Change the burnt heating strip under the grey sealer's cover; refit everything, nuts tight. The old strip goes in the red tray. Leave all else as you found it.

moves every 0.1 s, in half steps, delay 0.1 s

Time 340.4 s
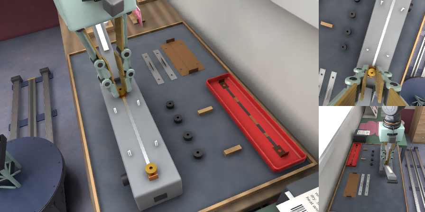C546 R467589355500600500409500459018e417398366

R500502500500582500500
R500502500500582500500
R500502500500582500500
R500502500499582498500
R500502500500582500500
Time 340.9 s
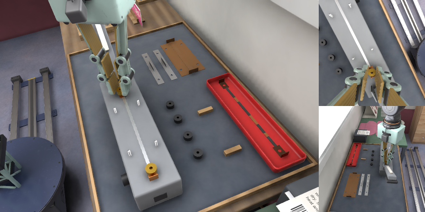C546 R467589355499600500405500533018e417398366

R500502500500582500500
R500502500499582498500
R500502500499582498500
R500502500498582501500
R501502502498580501510
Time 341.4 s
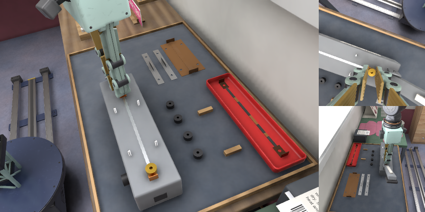C546 R466589355500600500454500589018e417398366

R501502502500560500500
R500502500500528500500
R500502500500506500500
hold
R500502500500478500500
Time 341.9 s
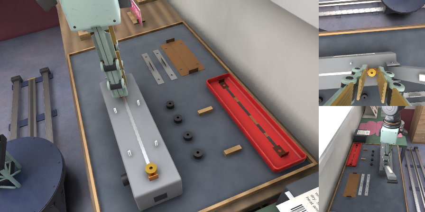C546 R466589355500600500487500599027e417398366

R501500502500446500500
R500500500500424500500
R500500500500416500500
R500500500500416500500
R500500500500418500500
